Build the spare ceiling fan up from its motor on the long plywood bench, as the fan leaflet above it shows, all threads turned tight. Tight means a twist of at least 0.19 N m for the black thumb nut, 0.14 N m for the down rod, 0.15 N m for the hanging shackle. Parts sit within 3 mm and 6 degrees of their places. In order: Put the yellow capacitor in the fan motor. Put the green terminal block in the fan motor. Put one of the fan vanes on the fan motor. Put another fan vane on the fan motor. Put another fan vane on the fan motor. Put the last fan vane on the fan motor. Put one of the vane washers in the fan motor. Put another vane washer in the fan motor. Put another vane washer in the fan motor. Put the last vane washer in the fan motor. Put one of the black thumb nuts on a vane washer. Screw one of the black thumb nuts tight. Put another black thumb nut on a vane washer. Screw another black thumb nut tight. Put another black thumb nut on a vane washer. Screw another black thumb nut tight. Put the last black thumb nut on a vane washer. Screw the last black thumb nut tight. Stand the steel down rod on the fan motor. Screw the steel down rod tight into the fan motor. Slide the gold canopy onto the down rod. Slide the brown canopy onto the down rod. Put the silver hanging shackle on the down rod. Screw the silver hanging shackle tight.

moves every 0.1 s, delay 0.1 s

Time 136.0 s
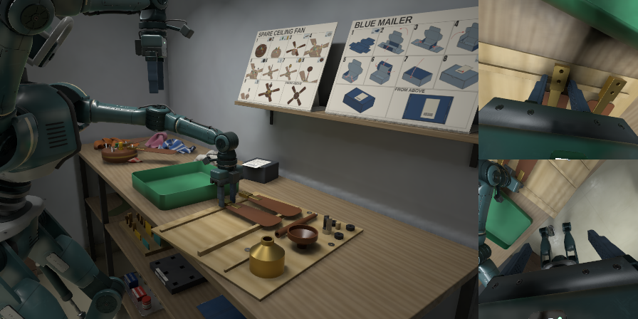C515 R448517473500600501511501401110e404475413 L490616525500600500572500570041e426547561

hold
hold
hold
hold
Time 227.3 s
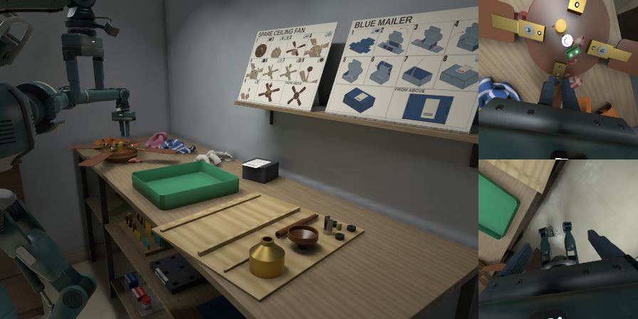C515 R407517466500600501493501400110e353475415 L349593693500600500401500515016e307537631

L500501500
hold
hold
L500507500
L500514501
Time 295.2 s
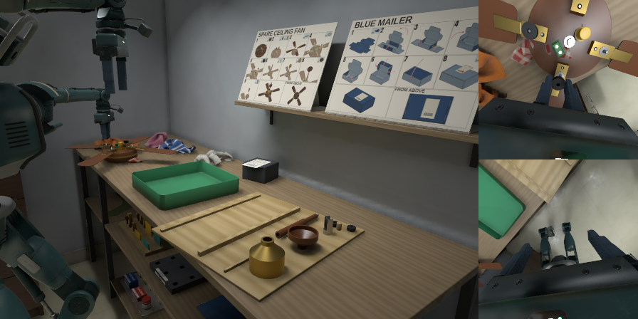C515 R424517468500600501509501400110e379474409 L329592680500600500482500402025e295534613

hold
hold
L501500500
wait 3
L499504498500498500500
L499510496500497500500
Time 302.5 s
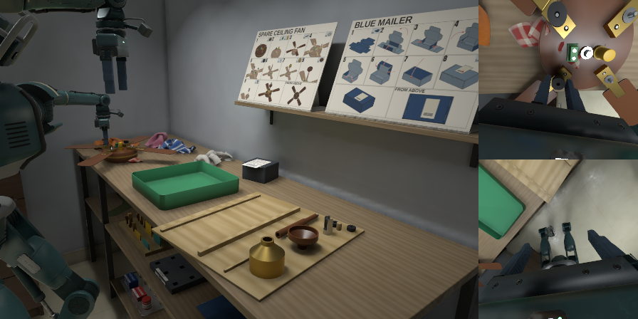C515 R424517468500600501509501400110e379474409 L328599679500600500544500410025e294534613

L500500500
L500500500500504500500
L500500500500525500500
L500500500500548500500
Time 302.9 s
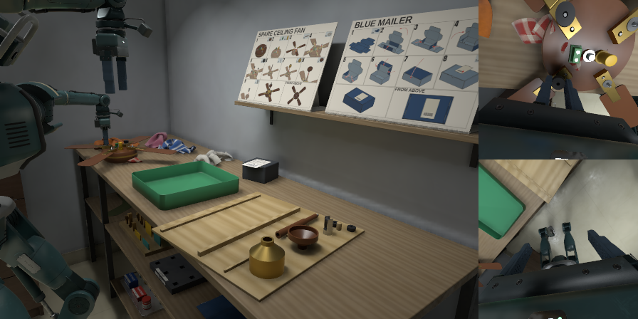C515 R424517468500600501509501400110e379474409 L328599679500600500533500406025e294534613

L500500500500559500500
L500500500500561500500e499506500
L500500500501561500500
L500500500501561500500
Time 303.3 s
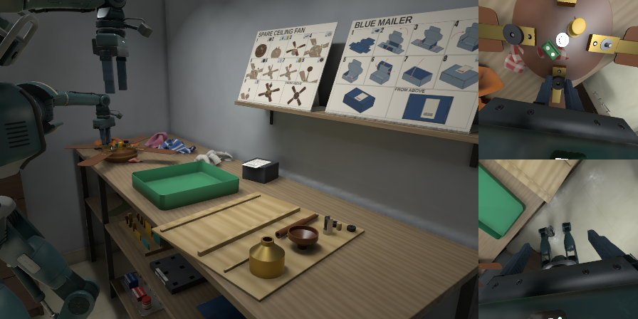C515 R424517468500600501509501400110e379474409 L328599679500600500458500409025e294535613

L500500501501562500500
L500500501500562500500
L500500501501561500500
L500500501501561500500
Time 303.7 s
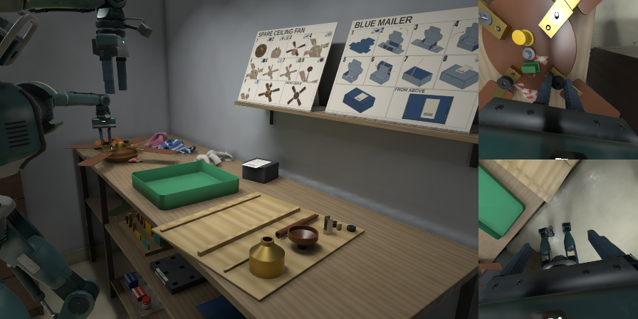C515 R424517468500600501509501400110e379474409 L328599678500600500403500476025e294536613

L500500501501561500500
L500500501500562500500
L501500501501562500500e499504500
L501500501501561500500
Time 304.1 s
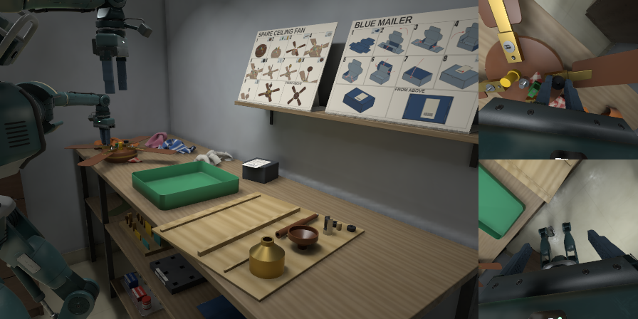C515 R424517468500600501509501400110e379474409 L328599678500600500429500570025e294536613

L501500501501561500500
L501500501500561500500
L501500500500562500500
L501500500501562500500
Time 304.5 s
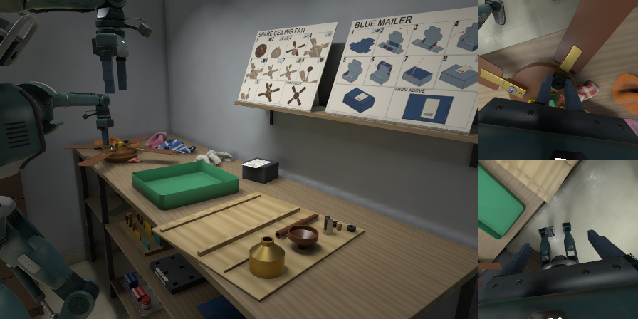C515 R424517468500600501509501400110e379474409 L328599679500600500498500600025e294536613

L501500500501561499500
L501500500501561499500
L501500500501562500500e498503500
L501500500501562500500
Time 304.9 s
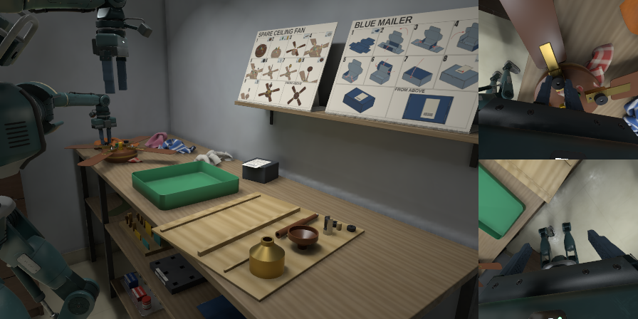C515 R424517468500600501509501400110e379474409 L328599679500600500584500554025e294537613

L501500500500561500500
L500500500500557500500
L500500500500537499500
hold
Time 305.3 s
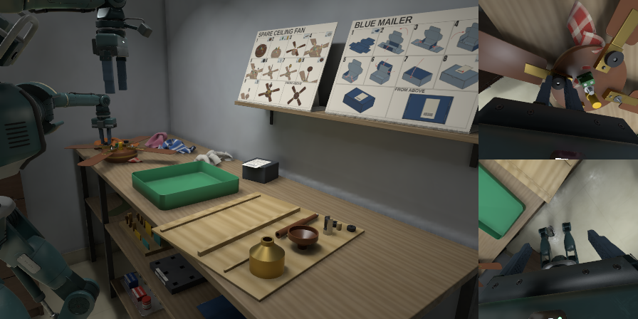C515 R424517468500600501509501400110e379474409 L328599679500600500599500485025e294537613

hold
L500500500500500500500
L500500500500500500510
L500500500500500500508
hold
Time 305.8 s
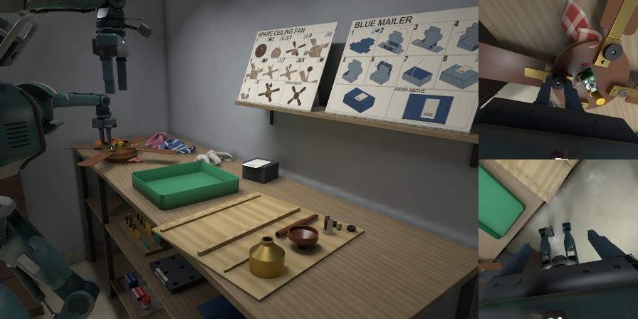C515 R424517468500600501509501400110e379474409 L328599679500600500598500480031e294537613

hold
L500500500500496500500
L500500500500475500500
L500500500500452500500e498501499
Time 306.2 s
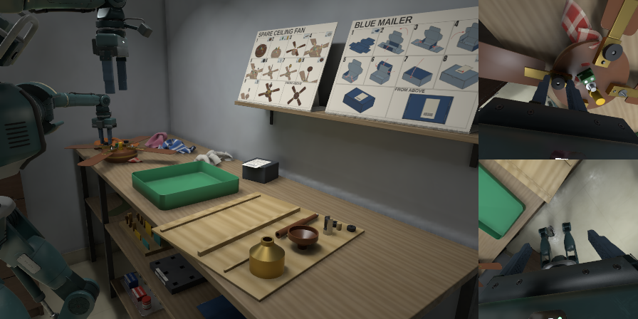C515 R424517468500600501509501400110e379474409 L328599679500600500599500486033e294537613

L500500500500441499500
L500500500500439500500
L500500500500439500500
L501500500500439500500
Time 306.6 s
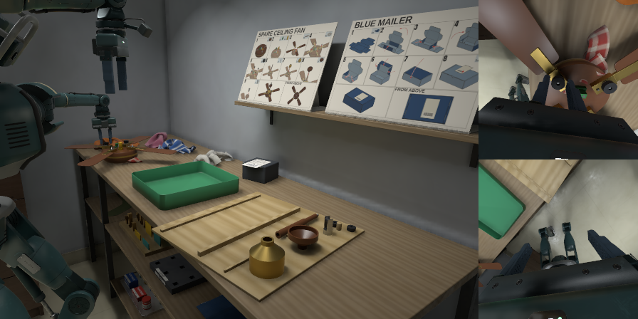C515 R424517468500600501509501400110e379474409 L328599679500600500576500565033e294537613

L500500500499439500500e500501500
L500500500499439500500
L500500500500439500500
L500500500500438500500
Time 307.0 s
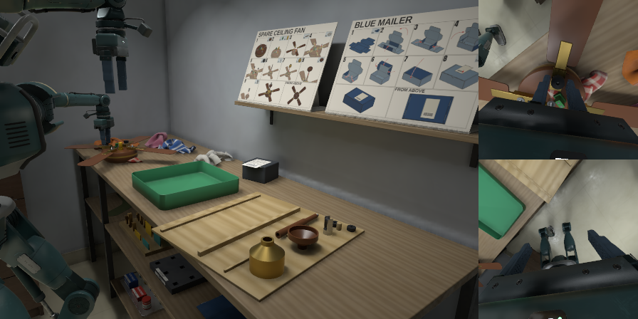C515 R424517468500600501509501400110e379474409 L328599679500600500508500600033e294537613

L500500499500438499500
L500500500500439499500e499502501
L500500500499439500500
L500500500499439500500
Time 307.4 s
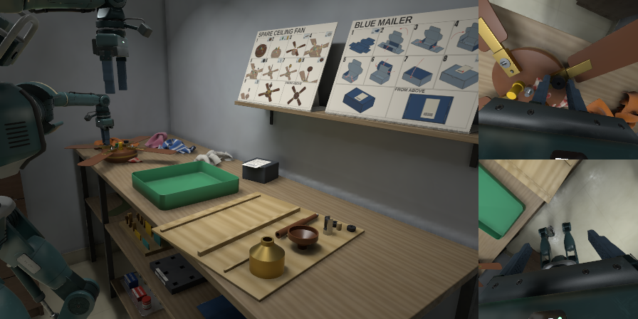C515 R424517468500600501509501400110e379474409 L328599679500600501427500568033e294536612

L500500500500439500500
L500500500500439500500
L500500500499439500500
L500500500500438499500
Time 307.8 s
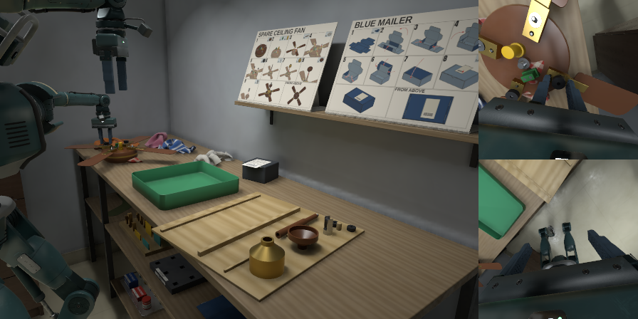C515 R424517468500600501509501400110e379474409 L328599679500600500401500485033e294535613

L500500500500438500500e498501498
L499500500500439500500
L501500500500439500500
L501500500500439499500
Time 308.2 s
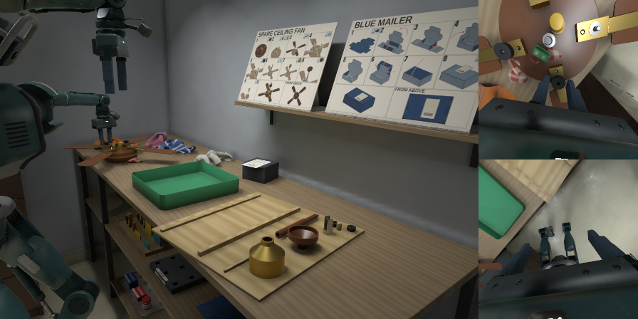C515 R424517468500600501509501400110e379474409 L328599679500600500450500413033e294535613

L500500500500439499500
L499500500499443500468
L500500500499463500500
L500500500500486500500
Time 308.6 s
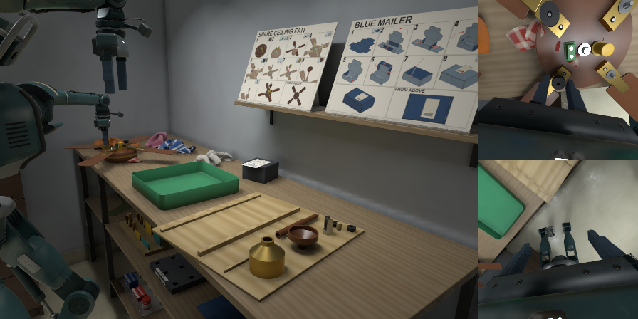C515 R424517468500600501509501400110e379474409 L328599679500600500541500409024e294534613

L500500500
L500500500500504500500
L500500500500525500500
L500500500500548500500e499504499
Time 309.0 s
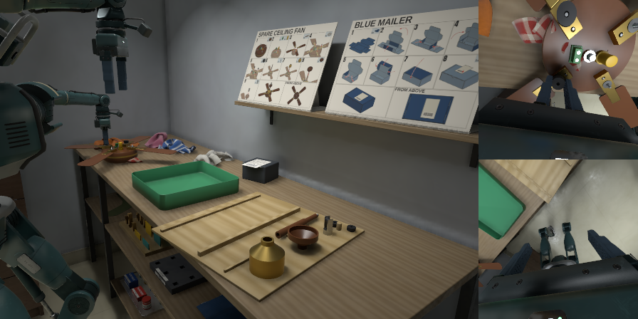C515 R424517468500600501509501400110e379474409 L328599679500600500544500410023e294534613

L500500500501559500500
L500500500501561500500
L500500500501561500500
L500500500501561500500
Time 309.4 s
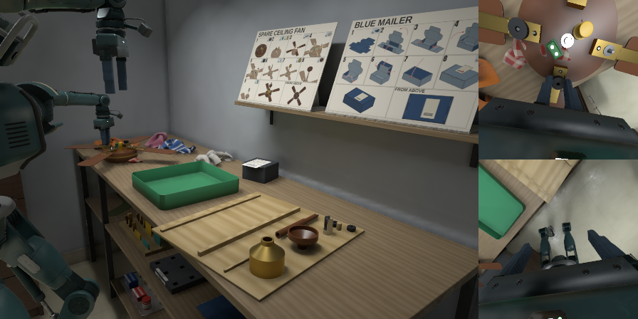C515 R424517468500600501509501400110e379474409 L328599679500600500458500409023e294535613

L500500500501562500500
L500500501501562500500
L500500501501561500500e499504500
L500500501501561500500
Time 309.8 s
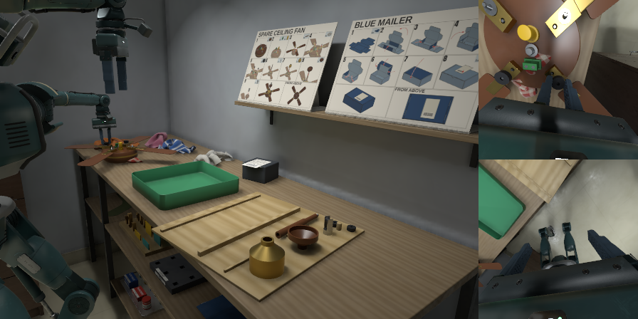C515 R424517468500600501509501400110e379474409 L328599679500600499406500466023e294535613

L500500501501561500500
L500500501501562500500
L500500501501561499500
L501500501501561499500
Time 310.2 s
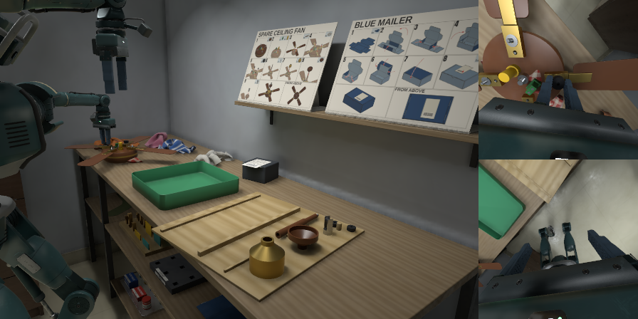C515 R424517468500600501509501400110e379474409 L328599679500600500415500552023e294536613

L501500500501561500500
L501500500501562500500e498504501
L501500500500562500500
L501500500501561500500
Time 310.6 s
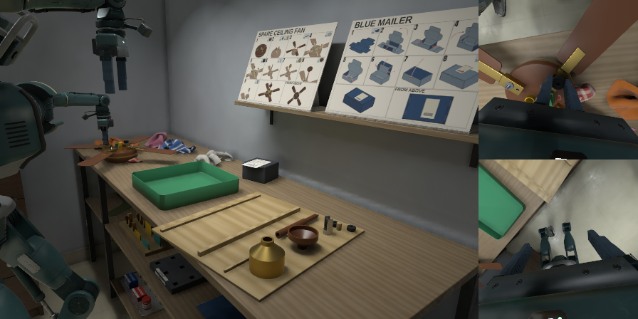C515 R424517468500600501509501400110e379474409 L328599679500600500499500600023e294537613

L501500500501561500500
L501500500501562500500
L501500500501562500500
L501500500501561500500
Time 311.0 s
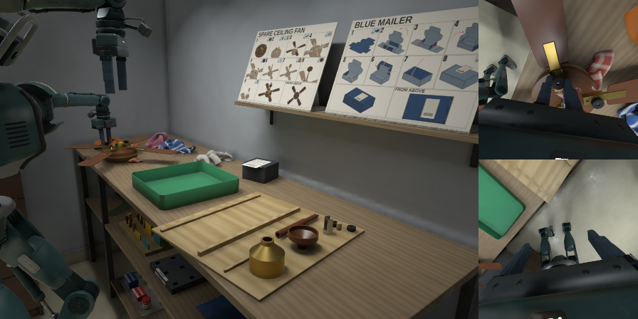C515 R424517468500600501509501400110e379474409 L328599679500600500578500563023e294537613

L501500500500561500500e499503500
L500500500500558500500
L500500500500537500500
hold
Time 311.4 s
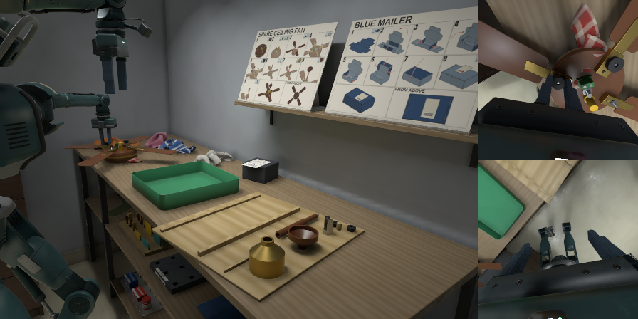C515 R424517468500600501509501400110e379475409 L328599679500600500600500492023e294537613

L500500500500502500500
hold
hold
L500500500500500500510
L500500500500500500509
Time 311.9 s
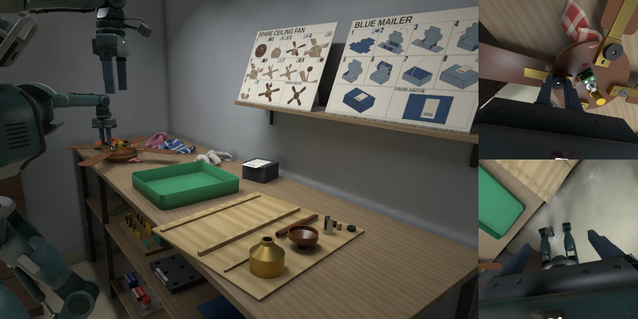C515 R424517468500600501509501400110e379474409 L328599679500600500598500480023e294537613

hold
hold
L500500500500496500500
L500500500500475500500
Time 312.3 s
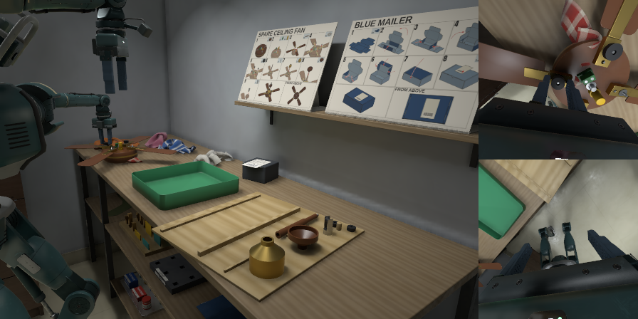C515 R424517468500600501509501400110e379474409 L328599679500600500598500480032e294537613

L500500500500452500500
L500500500500441500500
L500500500500439500500
Re500499500 L500500500500439499500e499502500
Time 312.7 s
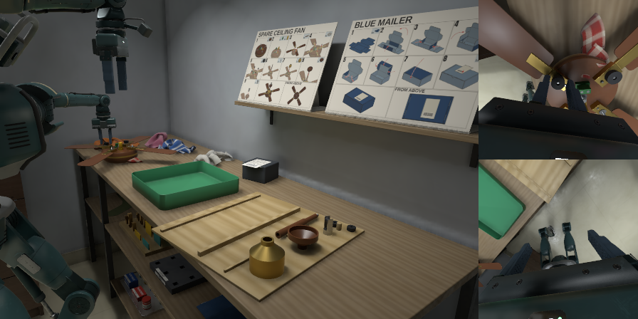C515 R424517468500600501509501400110e379474409 L328599679500600500589500546032e294536613

L500500500500439500500
L500500500499438500500
L500500500499438500500
L500500500500439500500
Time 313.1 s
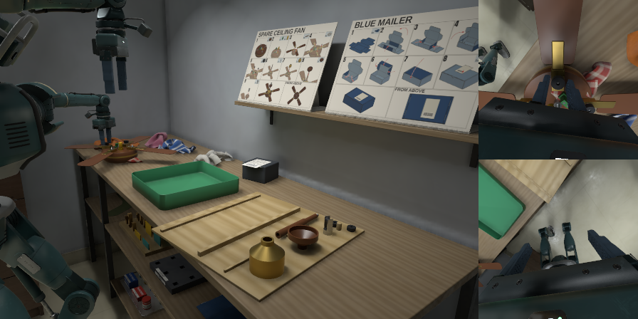C515 R424517468500600501509501400110e379474409 L328599679500600500530500596032e294537613

L500500500500439500500
L500500500500439500500e499502500
L500500500500439500500
L500500500500439499500
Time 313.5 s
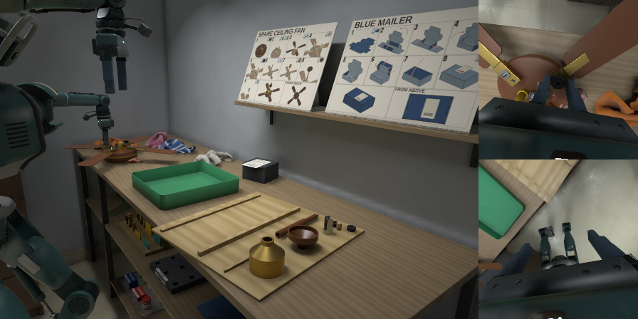C515 R424517468500600501509501400110e379474409 L328599679500600500435499576032e294537613

L500500499499439499500
L500500499499439500500
L500500500499438500500
L500500500500438500500
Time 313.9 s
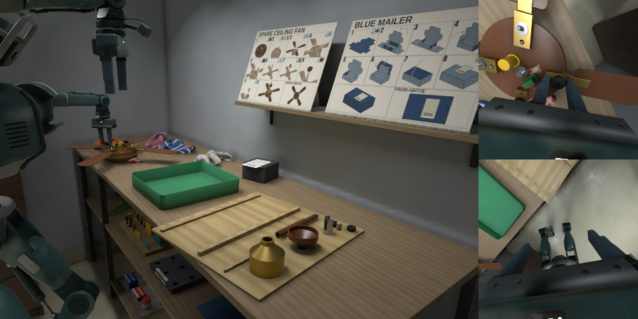C515 R424517468500600501509501400110e379474409 L328599679500600500400500497032e294535613

L500500500500439500500e499502500
L500500500500439500500
L500500500500439499500
L500500500500439500500
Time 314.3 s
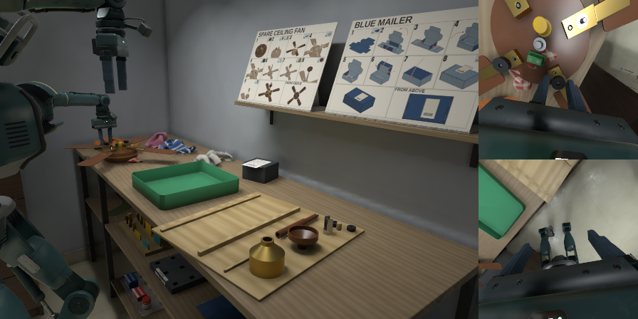C515 R424517468500600501509501400110e379474409 L328599679500600500432500427032e294536613

L500500500500439500500
L501500500500439500500
L500500500500443500468
L500500500500463500500
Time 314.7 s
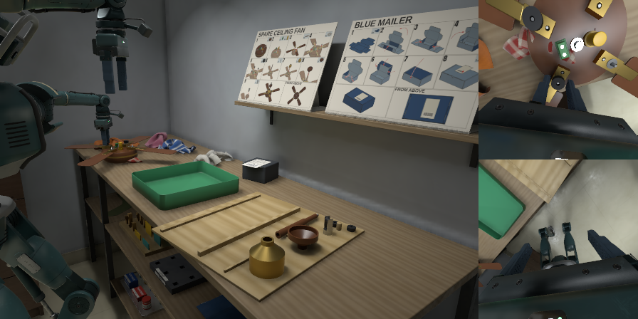C515 R424517468500600501509501400110e379474409 L328599679500600500525500403032e294534613

hold
hold
L500500500500504499500
L500500500500525500500
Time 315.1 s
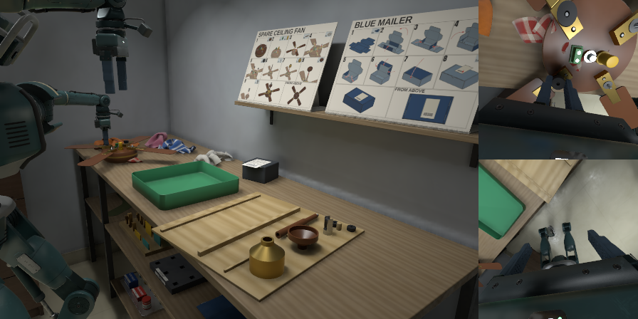C515 R424517468500600501509501400110e379474409 L328599679500600501546501411024e294534613

L500500500500548500500
L500500500500559500500e500506501
L500500500500561500500
L500500500500561500500
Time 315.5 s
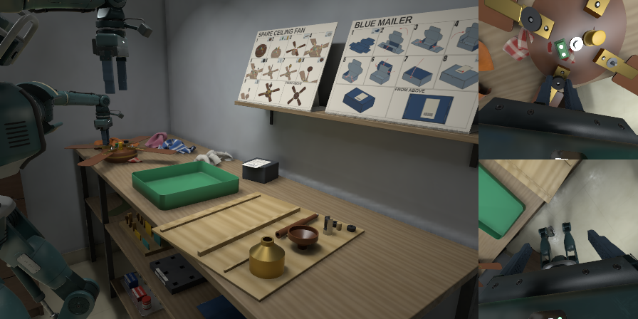C515 R424517468500600501509501400110e379474409 L328599679500600500490500400024e294535613

L500500500500561500500
L500500500501561500500
L500500500501561500500
L500500500500562500500
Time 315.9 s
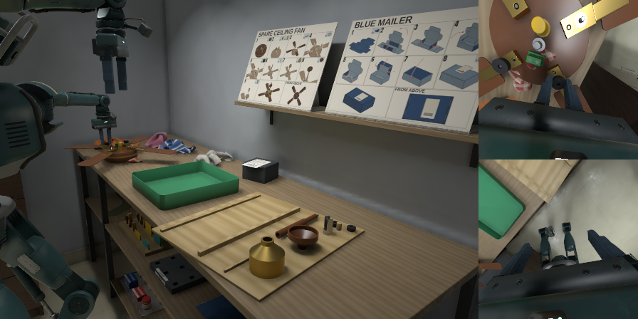C515 R424517468500600501509501400110e379474409 L328599679500600500416500445024e294536613

L500500501500562500500
L500500501501561500500
L500500501501561500500e499504500
L500500501501561500500
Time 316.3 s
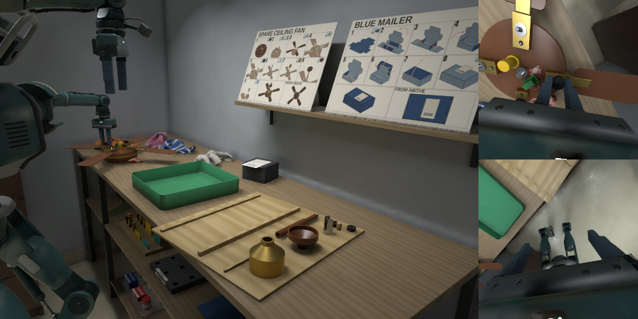C515 R424517468500600501509501400110e379474409 L328599679500600500405500532024e294536613

L500500500501562500500
L501500500501562500500
L501500500501561501500
L501499500501561501500
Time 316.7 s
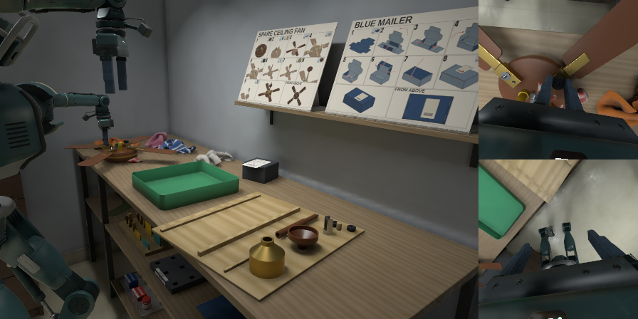C515 R424517468500600501509501400110e379474409 L328599679500600500466500594024e294537612

L501499500500562500500
L501499500500562500500
Re500499500 L500499500501561500500e499504500
L500499500501561500500
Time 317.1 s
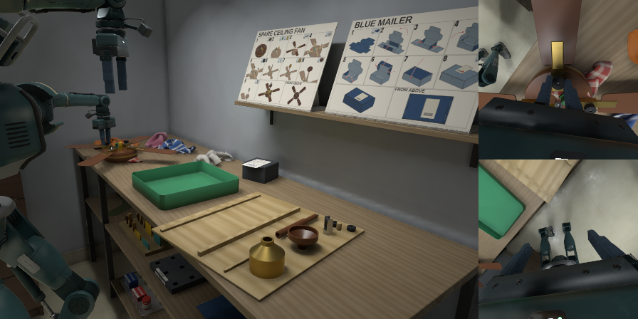C515 R424517468500600501509501400110e379474409 L328600679500600500552500585024e294536613

L500499500500561500500
L501499500500562500500
L501500500500558500500
L500499500500537500500
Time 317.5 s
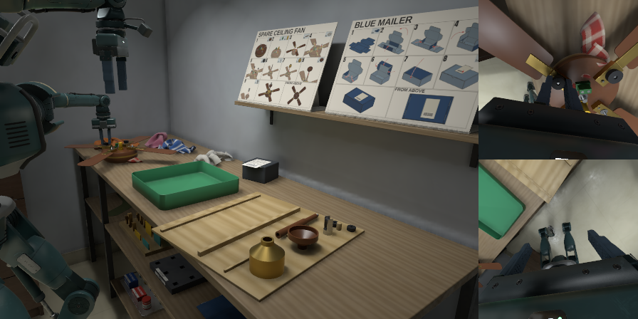C515 R424517468500600501509501400110e379474409 L328600679500600500599500512024e294537613

hold
hold
hold
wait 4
L500498500500500500510
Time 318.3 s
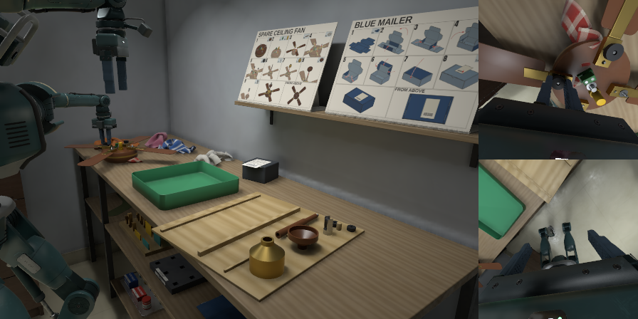C515 R424517468500600501509501400110e379474409 L328600679500600500598500480024e294537613

L500498500500500500509
L500499500
hold
L500501500500487500500
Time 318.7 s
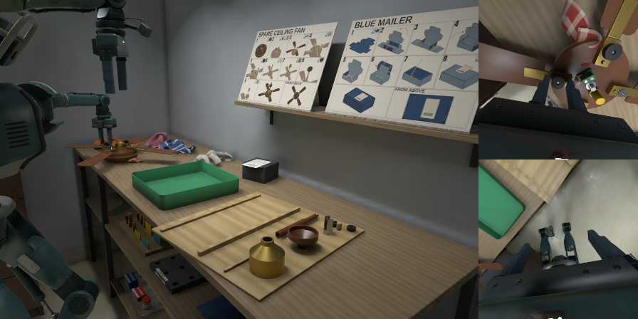C515 R424517468500600501509501400110e379474409 L328599679500600500598500480033e294537613

L500500500500463500500
L500500500500445500500e499501500
L500500500500440500500
L500500500500439500500
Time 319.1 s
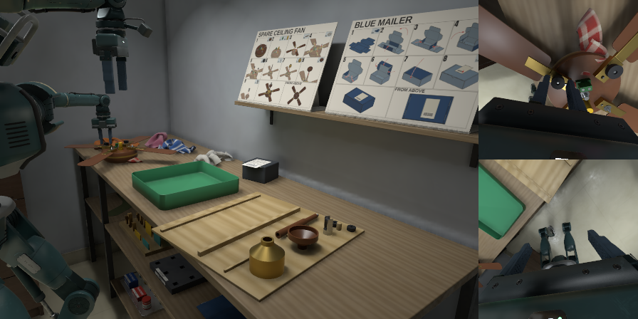C515 R424517468500600501509501400110e379474409 L328599679500600500593500537033e294537613

L500500500500439500500
L500500500500439499500
L500500500499439499500e499502500
L500500500499438500500
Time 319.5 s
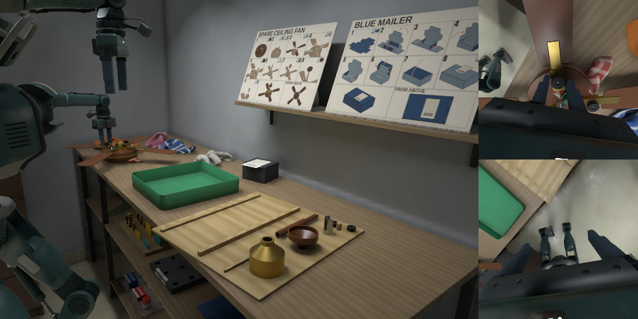C515 R424517468500600501509501400110e379474409 L328599679500600501530499595033e294537613

L500500500499438500500
L500500500500439500500
L500500499500439500500
L500500499499439500500
